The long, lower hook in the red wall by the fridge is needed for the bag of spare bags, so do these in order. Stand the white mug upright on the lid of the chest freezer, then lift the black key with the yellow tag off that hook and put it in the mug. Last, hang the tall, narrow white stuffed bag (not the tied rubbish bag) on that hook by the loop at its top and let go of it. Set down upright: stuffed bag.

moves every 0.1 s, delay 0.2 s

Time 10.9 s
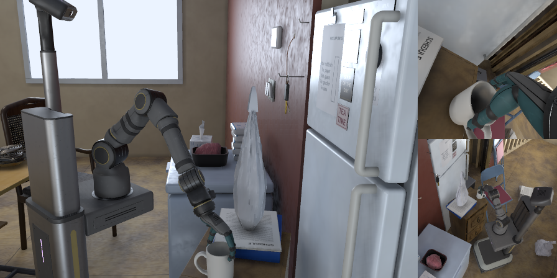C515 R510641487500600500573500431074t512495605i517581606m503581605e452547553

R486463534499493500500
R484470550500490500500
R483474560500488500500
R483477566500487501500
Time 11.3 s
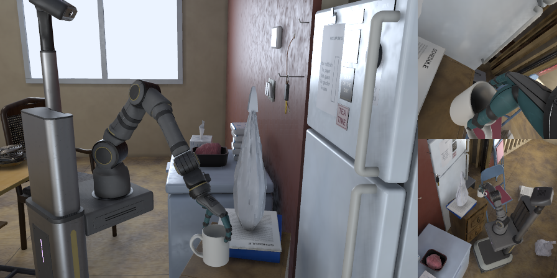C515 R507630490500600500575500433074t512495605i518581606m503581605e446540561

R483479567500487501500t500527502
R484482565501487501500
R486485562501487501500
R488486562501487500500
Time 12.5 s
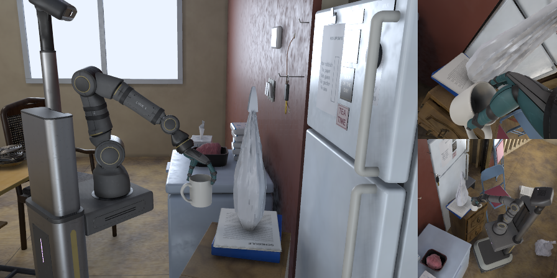C515 R495613554500600500596500472074t512494605i518581606m503581605e399531565

R505500574501485501500
R506501574501484500500
R506501574501484500500
R506501574501484500500
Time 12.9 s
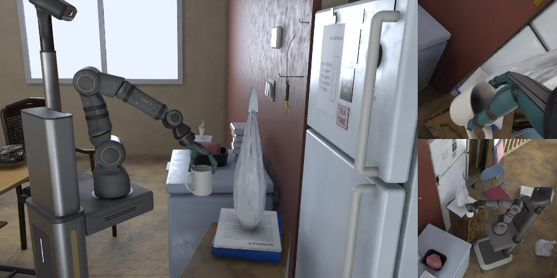C515 R495612577500600499599500488074t512494605i518581606m503581605e400530567

R506501574501485500500
R506501573500485500500
R506501573500485500500
R506501573500485500500
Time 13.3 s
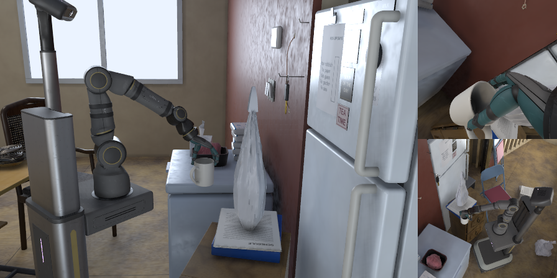C515 R497612601500600500600500505074t512494605i518581606m503581605e407529570

R506501573501485500500
R506501572501485500500
R506501572501485500500
R505501571501485500500
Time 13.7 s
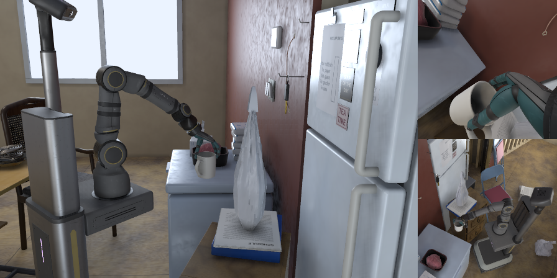C515 R499613624500600499598500522074t512494605i518581606m503581605e417529576

R505501568501486500500
R504505560501488500500
R504511549500490500500
R502519535
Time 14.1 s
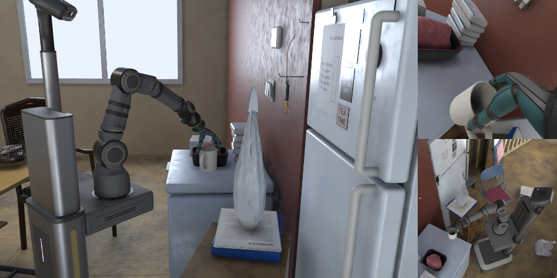C515 R501614647500600500593500538074t512494605i518581606m503581605e428532585

R502525523500496500500
R501527515
R500525510
R500519506
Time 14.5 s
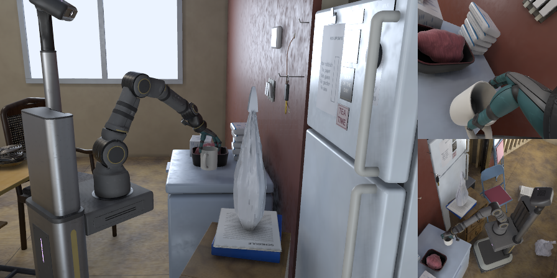C515 R502619661500600499589500546074t512494605i518581606m503581605e435537592

Rt500526502
hold
hold
hold
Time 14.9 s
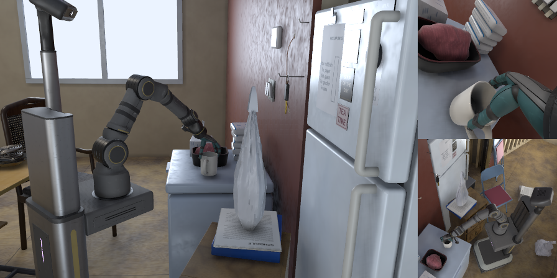C515 R502626664500600500589500546074t512494605i518581606m503581605e438539596

hold
hold
hold
R500499499
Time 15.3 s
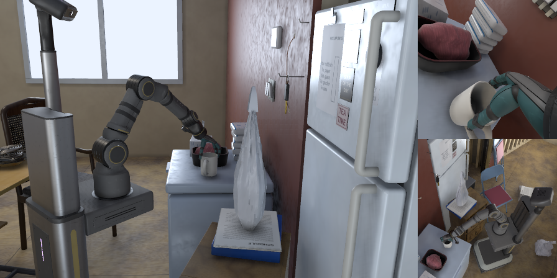C515 R502627664500600500589500546074t512494604i518581606m503581605e438539597

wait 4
R500501499
R500504499
R500506499
R501507500e504502501
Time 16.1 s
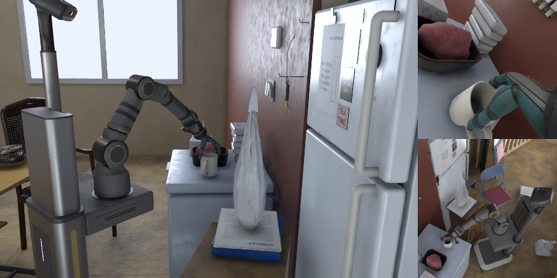C515 R502627663500600500589500546074t512494604i518581606m503581605e437539597

R501506500e504502501
R501506499e504502502
R500508499e502503503
R500499499e499500500
